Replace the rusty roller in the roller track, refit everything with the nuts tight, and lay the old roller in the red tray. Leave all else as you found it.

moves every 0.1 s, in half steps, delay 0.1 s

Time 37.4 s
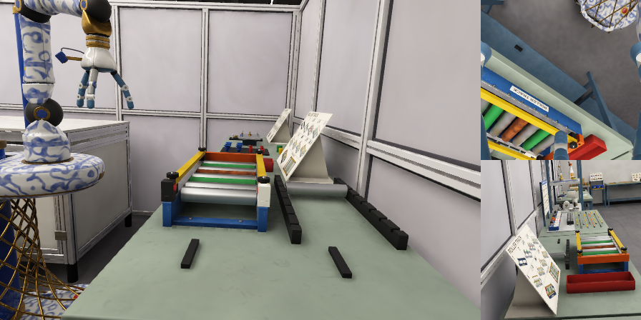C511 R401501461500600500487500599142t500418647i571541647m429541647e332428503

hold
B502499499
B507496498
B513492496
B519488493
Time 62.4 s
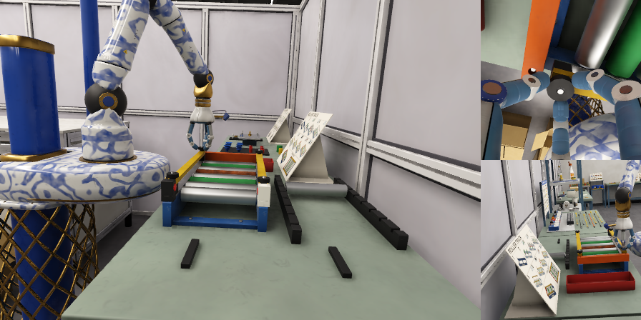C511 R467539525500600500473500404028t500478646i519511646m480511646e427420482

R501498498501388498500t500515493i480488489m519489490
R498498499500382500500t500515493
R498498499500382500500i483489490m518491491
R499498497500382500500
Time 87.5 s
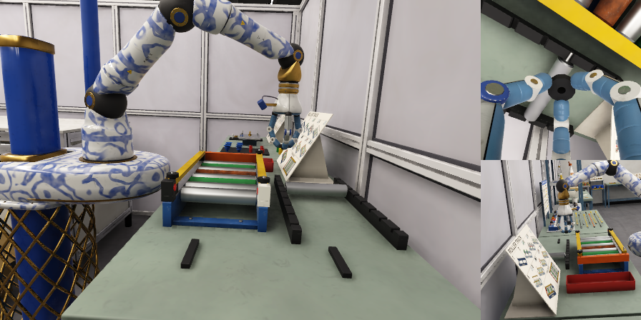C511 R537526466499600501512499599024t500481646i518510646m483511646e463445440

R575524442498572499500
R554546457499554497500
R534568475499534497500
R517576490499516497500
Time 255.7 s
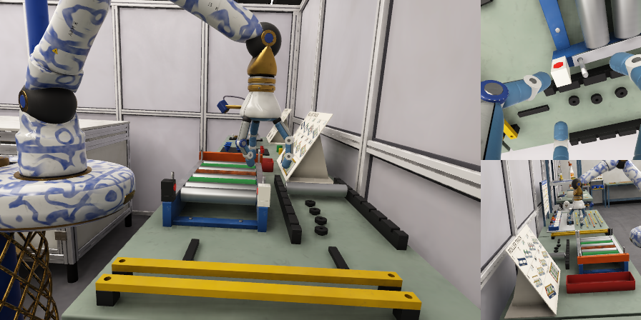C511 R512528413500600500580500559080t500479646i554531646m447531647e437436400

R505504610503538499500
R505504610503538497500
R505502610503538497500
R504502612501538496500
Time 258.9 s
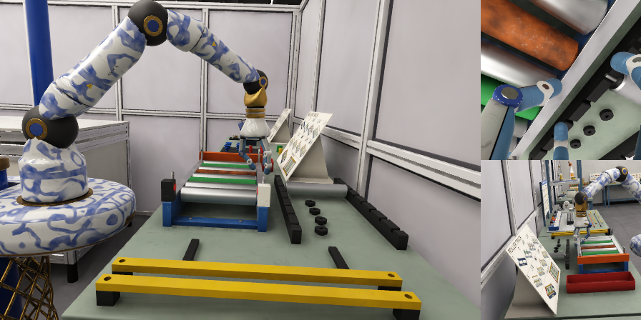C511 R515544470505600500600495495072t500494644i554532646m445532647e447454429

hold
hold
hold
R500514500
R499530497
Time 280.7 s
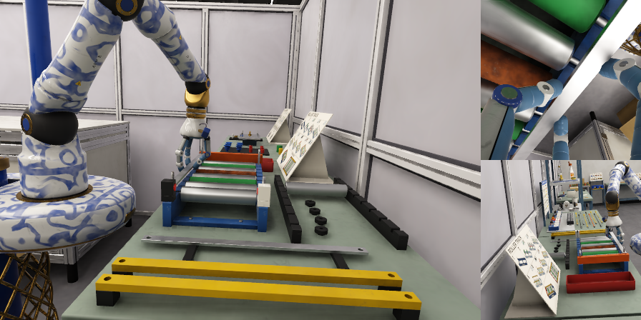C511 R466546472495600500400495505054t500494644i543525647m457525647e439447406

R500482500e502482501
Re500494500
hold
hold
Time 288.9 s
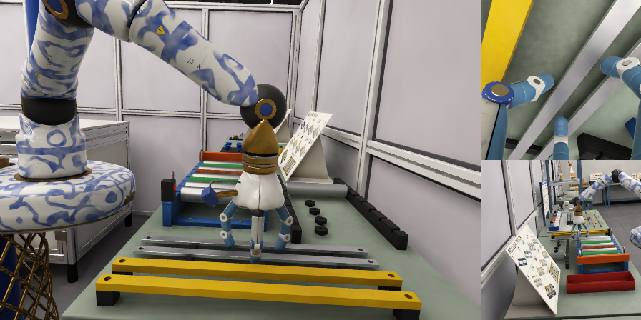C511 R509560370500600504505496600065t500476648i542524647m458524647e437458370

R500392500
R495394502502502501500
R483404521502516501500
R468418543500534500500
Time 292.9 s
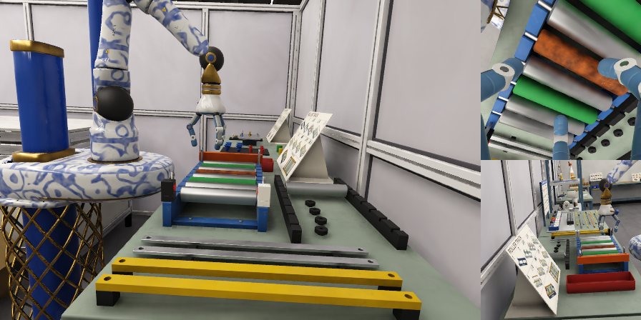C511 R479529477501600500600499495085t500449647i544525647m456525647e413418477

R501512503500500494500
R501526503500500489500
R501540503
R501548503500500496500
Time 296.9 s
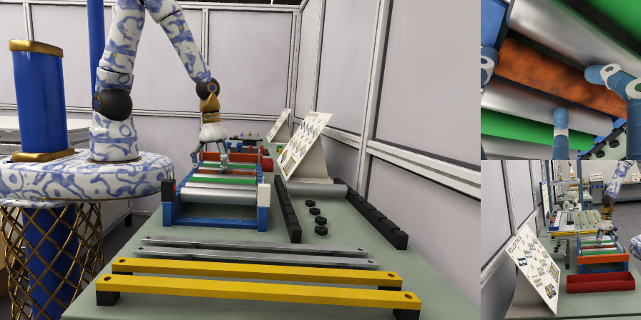C511 R484549478514599499599486495080t500427645i531518647m469518646e430422464

Rt500532502
Rt500535500
R516502498500500500500t500538498
R520500499500500506500t500538498
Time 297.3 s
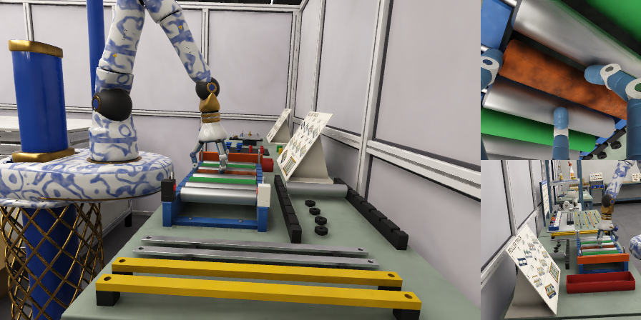C511 R483549478512599499599488495077t500432646i531518647m469518646e430422464

R524498499501500509500t500537497
R524496499502500512500i502499499
R524496499501500513500i503498499
R526496500501500513500t500535498i502499500e529516475
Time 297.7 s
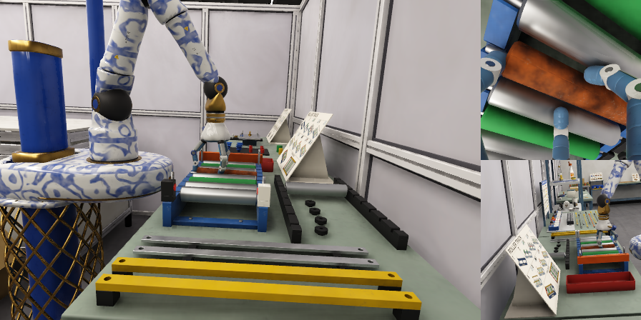C511 R483549478501600500600499495075t500435646i531518646m469518646e434424461

R526496500501500513500t500533498
R527498498501500513500t500532499i500501501
R526498500501500513500t500531500i499501501
R526496500500498515500t500530500i498502501
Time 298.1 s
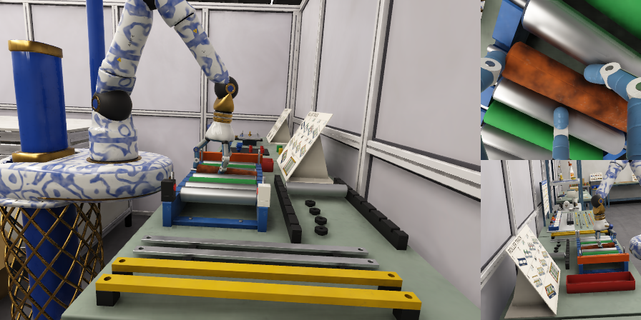C511 R483549478488599501599512495075t500434646i531517646m469518646e440427457

R524496499500498515500t500530501i499502501
R523498501500500515500t500530501i500501500
R522498500502500516500i500499499
R522498500502500516500t500532500i501499499
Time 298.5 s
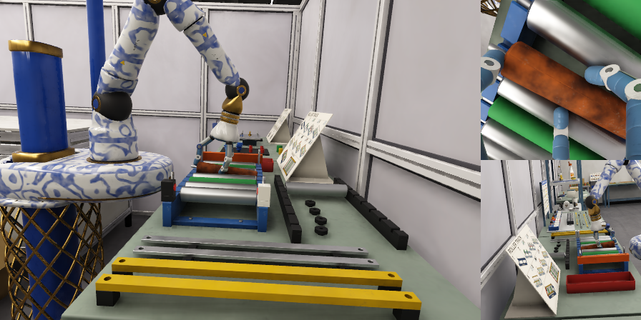C511 R484548478476597501597524496076t500433646i530519647m469518646e445431454

R520498499500500517500t500534499
R520500499500500517500t500535498
R520500499501500518500t500536497
R520498497501500518500t500537497
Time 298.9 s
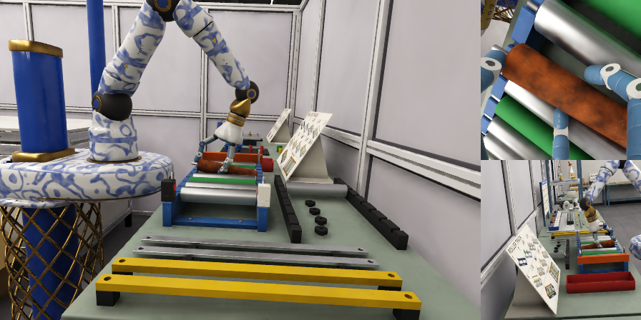C511 R484548478463593501593537496076t500434647i531518646m469518646e451435452

R522500498501500518500
R522500500501500518500
R522500500501500518500
R522500498500500515500t500535497
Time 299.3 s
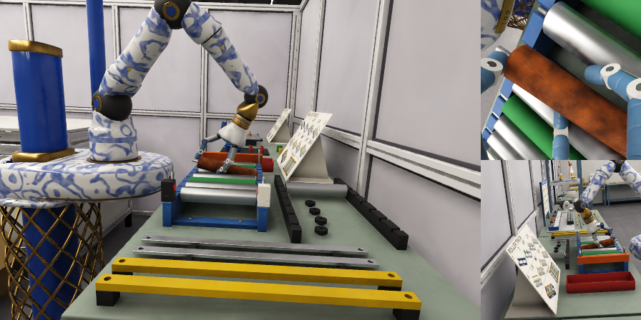C511 R483547478451587502587549496075t500436647i531518646m469518646e457440451

R522502498500500511500t500534498
Rt500533498
hold
Rt500532499
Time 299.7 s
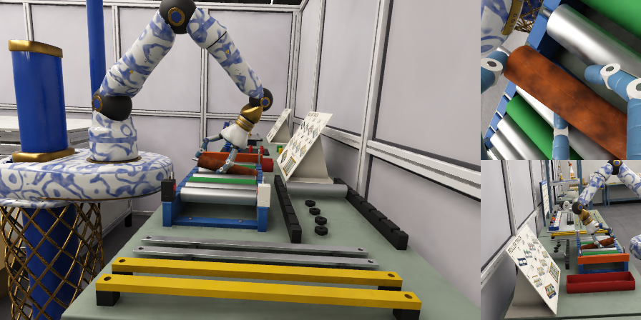C511 R483547478447584502584553496075t500435647i531518646m469518646e460443451

Rt500523499i492495500m509494500
Ri491495502m508495502
R522500500t500532499i491495502m509495502
Ri490494500m510494500
Ri489493499m512493499
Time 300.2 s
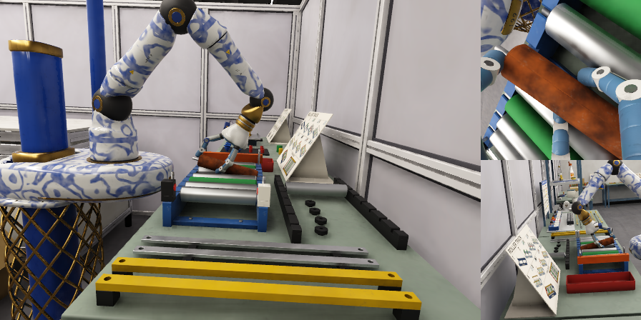C511 R483547478447585502584553496065t500433646i524514649m477513648e460443451

Ri488493498m513493497
Ri487493497m514493496
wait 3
R511500500t500521501i492496498m508496498
R504500500501500498500
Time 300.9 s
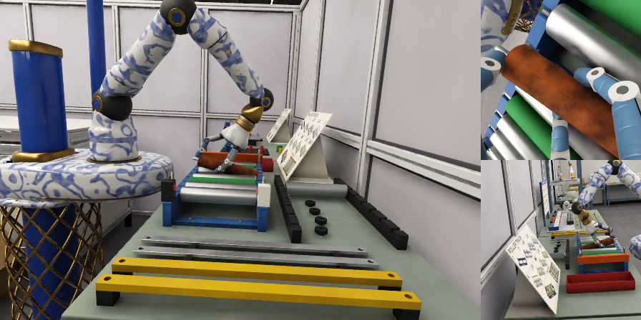C511 R483547478446584502584554496061t500434646i522512650m479511650e460443451

R498498499t500520501
R491496501501502498500
R488496502t500517501i491495497m509495497
R488496502499500497500t500510500i491495497m510494496e489492496
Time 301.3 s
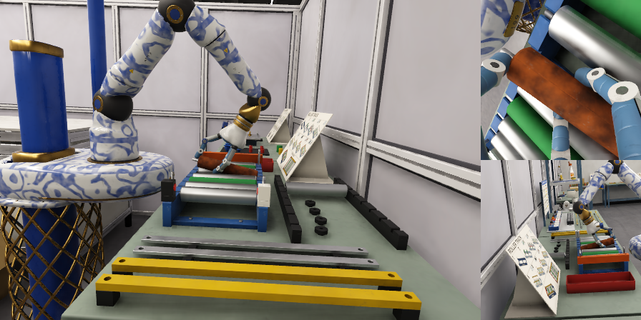C511 R482547478448585502585552496058t500440647i522513651m478512651e458441451

R488496502500500496500
R487492499500500494500
R492488499499498491500
R498488499500500489500
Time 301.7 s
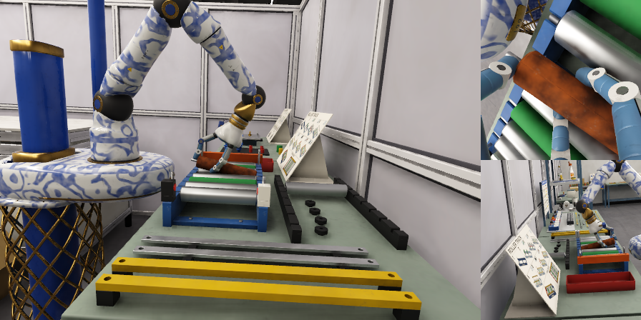C511 R479546478451587502587550496055t500445647i523513651m478512651e455438450

R502486501501500487500t500506500i493496498
R500484500499500487500t500508500m507496497
R500486500499500487500
R502486501501500487500t500508500
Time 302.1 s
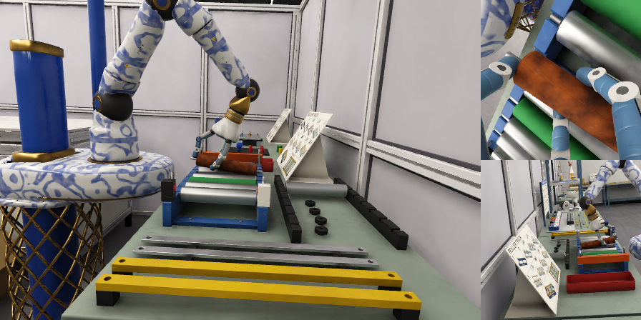C511 R479544478458591502591542496055t500446647i524514651m478512651e449433452

R500484500501500487500
R500480500499500487500
R498474499499500487500
R498472499500500489500
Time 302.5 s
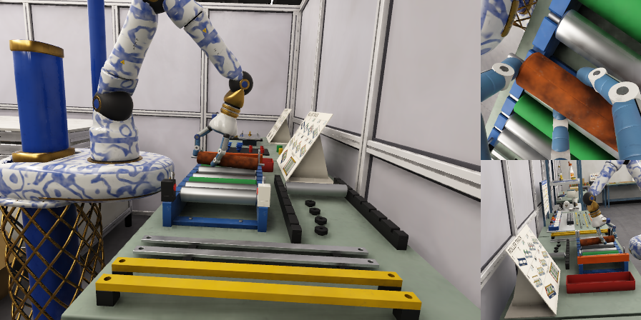C511 R479541478467594501594533496054t500449647i524514652m477513651e442429455

R498482499
hold
R502498501
hold
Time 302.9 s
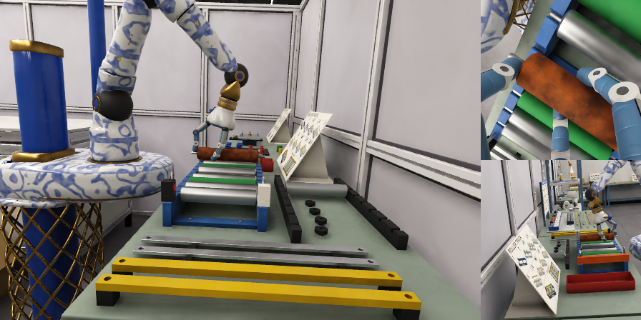C511 R479537478471596501596529496054t500449647i524514652m477513651e437426457

R500496500
R500486500
R500472500499500497500
R500460504
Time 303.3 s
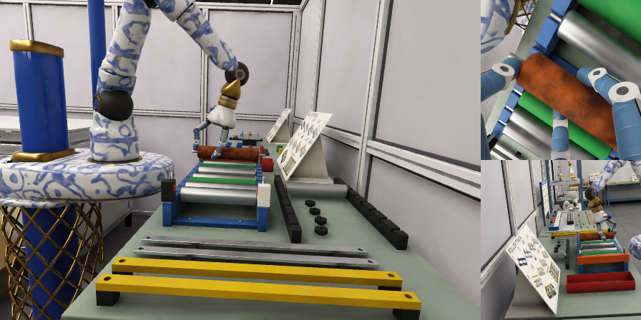C511 R479535478471596501596529496054t500449647i524514652m477513651e437425457

R503454514
R504464538501500498500
R508476566
R511488580
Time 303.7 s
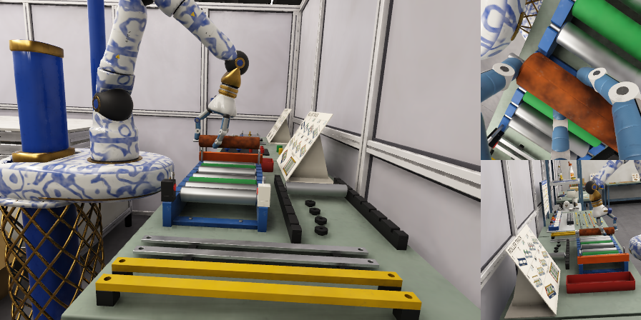C511 R480527484473596501596527496054t500449647i524514652m477513651e432423462

R511496586
R510498588e542516508
R511498586e544520509
R512498587e542520519
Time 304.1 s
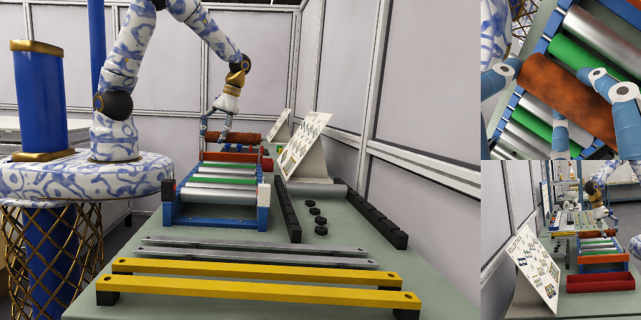C511 R483526503472596500596528496054t500449647i524514652m477513651e439425464

R512498587
R512498589
R510498588
R511498586
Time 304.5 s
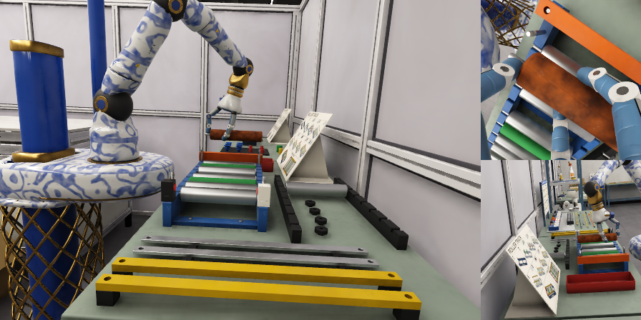C511 R485526523472596500596528496054t500449647i524514652m477513651e449430470

R511498586503500499500
R512498587
R511498586
R510498588
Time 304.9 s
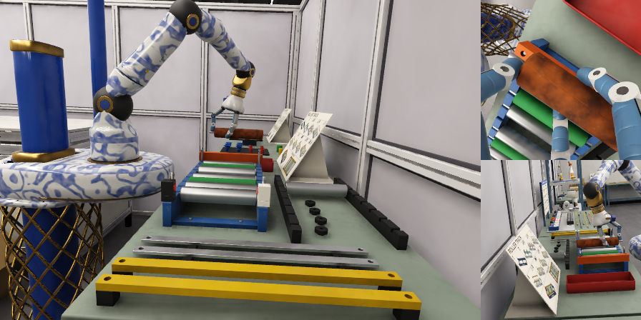C511 R488526542472596501596528496054t500449647i524514652m477513651e458436480

R511500584e533538552
R513502585
R511510580
R508528566
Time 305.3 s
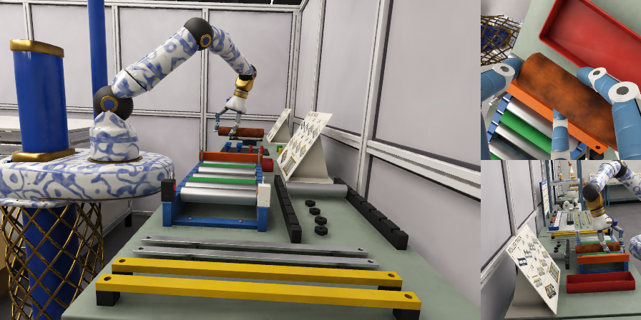C511 R491527561472596500596528496054t500449647i524514652m477513651e465445492

R507548546
R504558521
R501562507
R501558498
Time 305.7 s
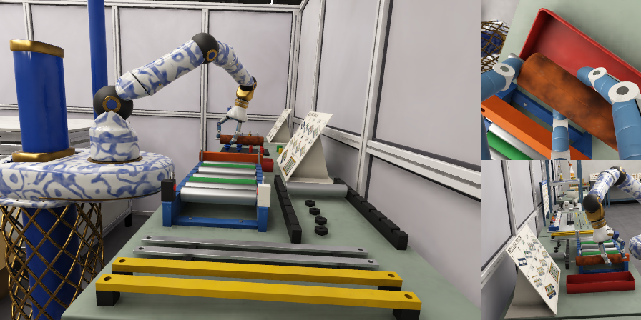C511 R492538570472596501596528496054t500449647i524514652m477513650e469454502

R501550498
R501536498
R501526498
R500512500
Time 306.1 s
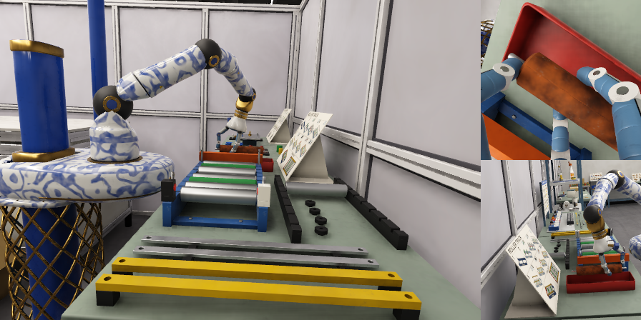C511 R492549570472596501596528496054t500449647i524514652m477513650e472458503

hold
hold
hold
R501502498500500506500
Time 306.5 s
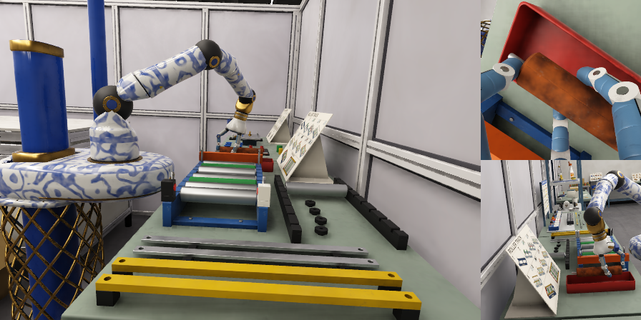C511 R492550570473596501596527496054t500449647i524514652m477513650e472459503

R501508496502498512500
R501516498501498509500
R499518497500500504500
R498518499e512518496
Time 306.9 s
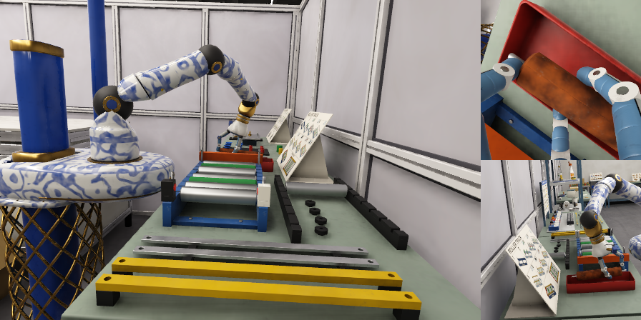C511 R492553569466594501594534497054t500449647i524514652m477513650e474462504

R501518498e509514499
R501518498
R499514502
R500508500
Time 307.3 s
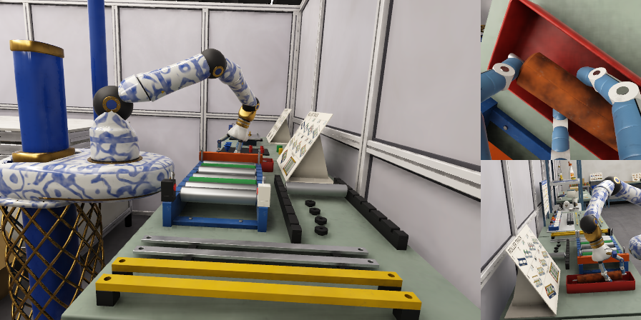C511 R491557569466594501594534497054t500449647i524514652m477513650e476466503

hold
hold
hold
R500498500t500491500i503502500m498501500
hold
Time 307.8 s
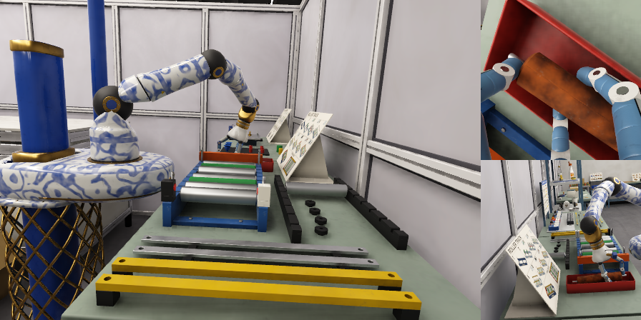C511 R492558569466594501594534497054t500449647i524514652m477513650e476466504

Rm498502499
Rt500492499i502502499m498502499
R500500500t500497499i502502499m498502499
R500502500499500502500t500499500
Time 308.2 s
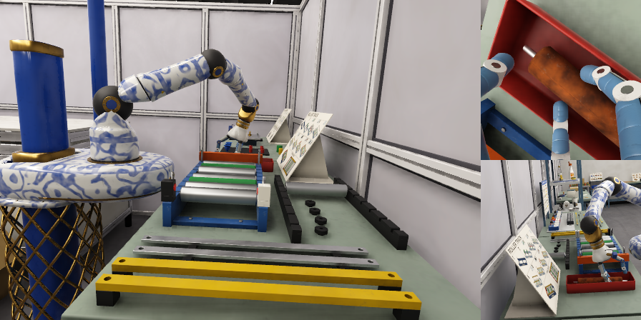C511 R492558569466594501594534497066t500438647i528517651m474514650e476466504

Rt500502500i503501499m498502499
hold
Ri503500499m497501499
Ri504499499
Rm495501500
Ri505499499m493501501
R500494500i508500500m486505502
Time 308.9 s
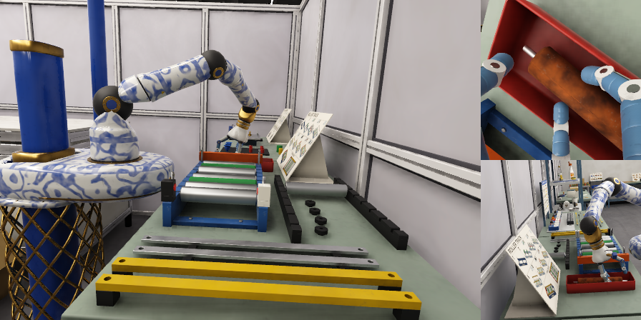C511 R491558569465594501594535497065t500439647i528517649m475515648e476467504

R500476500i511502501m485505502
R499456497i512504502m485505502
R499440497t500501500i503503501m493503500
R500426500i497501498m503501498
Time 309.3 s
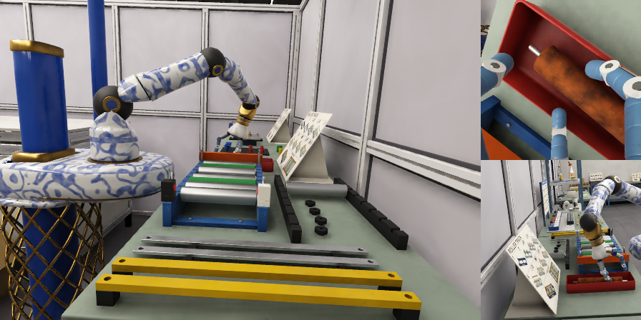C511 R492553569466594501594534497079t500439647i537518650m462519650e475464503

R502410494500496500500i496501498
R506406481499490497500i497500498m506499498
R519430452500476494500i498500498e489468470
R533460423501460492500m502499499
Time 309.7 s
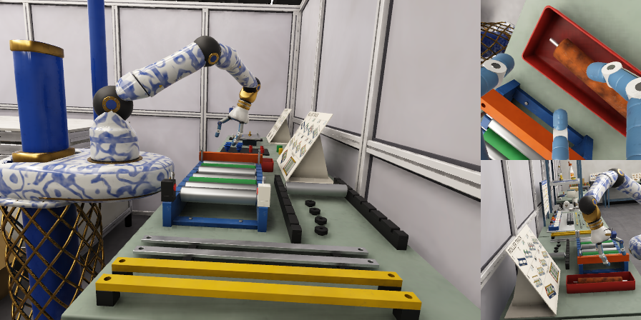C511 R492534567467594500594533500076t500440647i534519648m465520648e470455501

R540484406499452491500
R542498401500450489500
R542504401503450488500
R542502401504448491500
